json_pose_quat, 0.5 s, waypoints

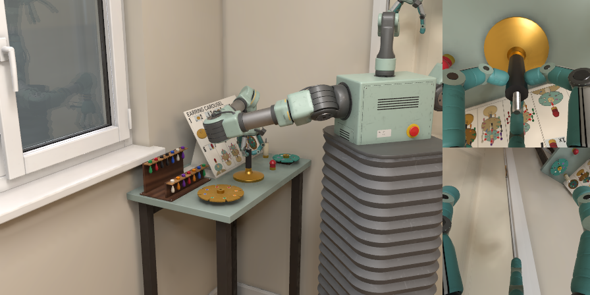R 206 -160 616, 42 0 -91, 65 70 30, 142, tips 0 -82 147, 71 41 147, -71 41 147. L 425 348 96, 0 0 -100, -78 62 0, 21, tips 0 19 131, 15 -10 132, -16 -8 131. Base. Camera -1546 959 729, 93 -23 -28, -25 -97 -2
{"right": {"position": [0.206, -0.160, 0.616], "rotation": [0.198, 0.380, 0.900, 0.082], "gripper": 0.142, "thumb": [0.000, -0.082, 0.147], "index": [0.071, 0.041, 0.147], "middle": [-0.071, 0.041, 0.147]}, "left": {"position": [0.425, 0.348, 0.096], "rotation": [0.001, 0.435, -0.901, -0.001], "gripper": 0.021, "thumb": [0.000, 0.019, 0.131], "index": [0.015, -0.010, 0.132], "middle": [-0.016, -0.008, 0.131]}, "base": [0.000, 0.000, 0.000]}

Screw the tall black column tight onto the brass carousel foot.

{"left": {"position": [0.425, 0.349, 0.094], "rotation": [-0.002, -0.185, -0.983, 0.000], "gripper": 0.006, "thumb": [0.000, 0.009, 0.126], "index": [0.000, 0.001, 0.120], "middle": [-0.001, -0.002, 0.121]}}
